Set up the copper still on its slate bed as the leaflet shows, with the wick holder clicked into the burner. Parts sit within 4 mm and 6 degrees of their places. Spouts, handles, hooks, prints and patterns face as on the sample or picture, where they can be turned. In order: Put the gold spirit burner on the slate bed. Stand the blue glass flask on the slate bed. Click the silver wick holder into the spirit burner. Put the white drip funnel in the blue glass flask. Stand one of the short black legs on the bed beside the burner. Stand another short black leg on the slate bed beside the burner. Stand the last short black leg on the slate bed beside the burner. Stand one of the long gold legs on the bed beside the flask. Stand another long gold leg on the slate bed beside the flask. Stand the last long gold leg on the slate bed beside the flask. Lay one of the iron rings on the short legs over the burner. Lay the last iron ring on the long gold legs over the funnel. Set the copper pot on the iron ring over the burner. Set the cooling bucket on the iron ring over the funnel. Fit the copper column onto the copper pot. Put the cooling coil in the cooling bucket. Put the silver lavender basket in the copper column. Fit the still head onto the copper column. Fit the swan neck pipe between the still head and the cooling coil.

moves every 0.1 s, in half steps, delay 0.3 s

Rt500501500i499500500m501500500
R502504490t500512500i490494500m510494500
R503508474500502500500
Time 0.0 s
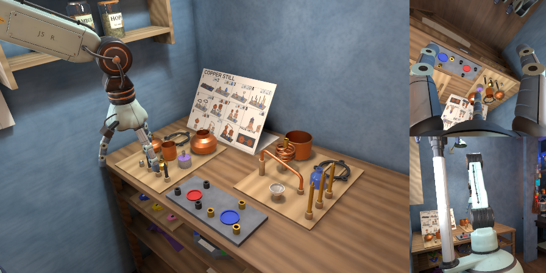C529 R449597409501600500428501569142t500418647i571541647m429541647e376501375

R506518454500508500500t500511499i491495499m509495499
R510528435500514500500t500507499i491495499m509495499
R513540419500518500500t500506500i490495500m510495500
R517548410500524500500t500505500i490494500m510494500
R521554410500528500500t500506500i489494500m511494500
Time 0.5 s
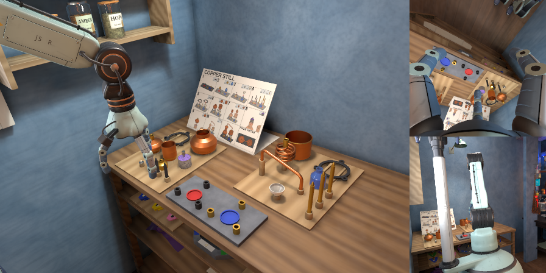C529 R450600402501600500431500572122t500431647i560534647m440534647e376500373

R524556413498530500500t500507500i490494500m510494500
R525556419498528500500t500508500i490494500m510494500
R523552431498526500500t500508500i490494500m510494500
R521544445500524500500t500508500i490494500m510494500
R515530462500516500500t500509500i496497500m504497500
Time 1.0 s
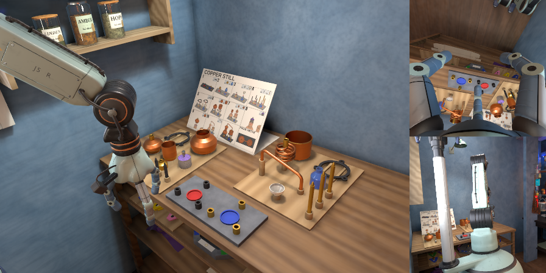C529 R456613378500600500450500586092t500441646i544526647m456526647e383502369

R508518479498508500500t500510500i496497500m504497500
Rt500512500
Rt500505499i491495498m509495498
Rt500519495i473485489m527485489
Rt500507499i492496498m508496498
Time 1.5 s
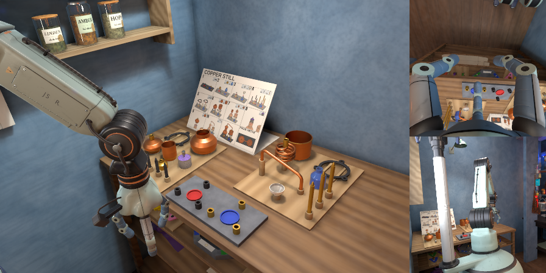C529 R460622367500600500464500593067t500455647i535520647m465520647e392506366

Rt500500501i507504502m493504502 B500499502
B501497507
B501495514
B502493521
B503490527
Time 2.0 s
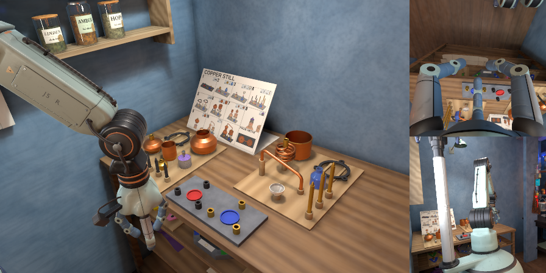C529 R460622367500600500463500593046t500465646i526515645m474515645e392506366

B504487534
B504485540
B504483546
B505481552
B506479558
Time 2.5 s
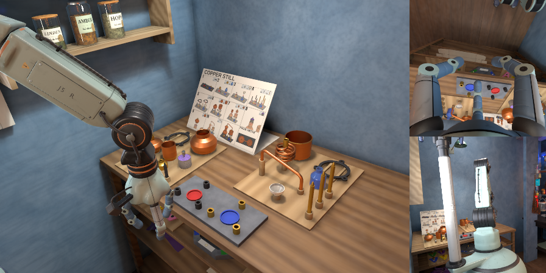C529 R463622376500600500454500589058t500462646i532518646m468518646e395506367

B507477562
B508475567
B508474571
B509472575
B509471579
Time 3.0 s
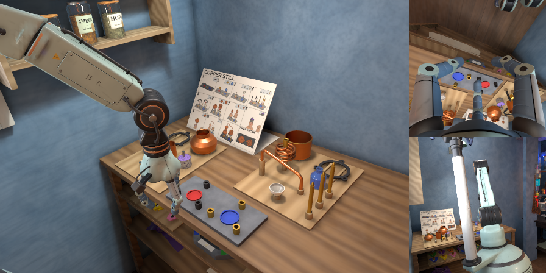C529 R468622395500600500436500577059t500462646i532518646m468518646e402506372

B509471581
B510470583
B510469583
B510469584
B510469585
